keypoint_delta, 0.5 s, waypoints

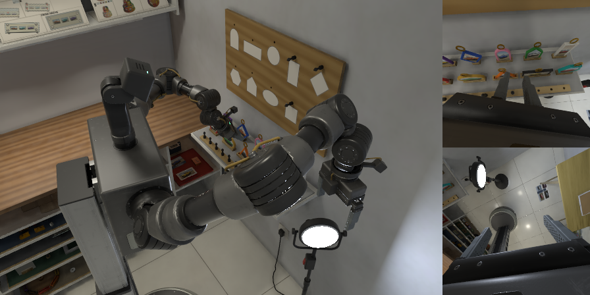R 271 690 588, 0 100 0, 37 0 -93, 110. L 59 988 1285, 60 73 32, 32 15 -94, 28. Base. Camera 1209, -2 63 77, 100 3 0

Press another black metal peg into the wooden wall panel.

R500500500 L505611529426546446426560448 B500500500
